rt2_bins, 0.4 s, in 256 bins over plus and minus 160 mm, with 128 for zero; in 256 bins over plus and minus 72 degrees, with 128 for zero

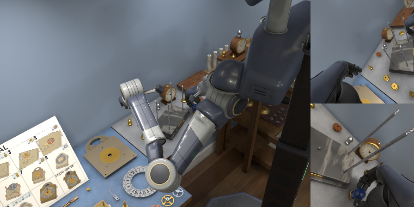R 388 -142 862, -3 -13 -99, 97 -24 0, 22, tips 15 27 124, 24 64 125, 6 64 125, -10 40 66, -22 39 60. L 453 218 1049, 0 0 -100, -76 65 0, 96, tips 15 12 123, 21 -106 124, 4 -106 125, -13 -107 122, -28 -104 102. Base. Camera -199 930 1889, 47 -61 -63, -82 -57 -7

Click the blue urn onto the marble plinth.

0 127 129 131 128 128 128 245 130 143 122 127 120 126 127 121 125 128 128 125 129 129 125 128 128 128 128 128 128 0 128 128 128 128 128 128 128 128 128 128 128 128 128 128 128 128 128 128
